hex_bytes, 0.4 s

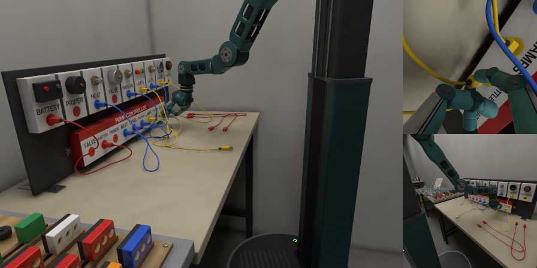R -176 310 1295, -68 71 21, -67 -71 21, 23, tips 0 27 114, 14 8 151, -14 8 151. Base. Camera 372, -1 30 95, 100 5 0

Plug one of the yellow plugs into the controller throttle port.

80885A85D800800800F26800800800800800800800800800800800800
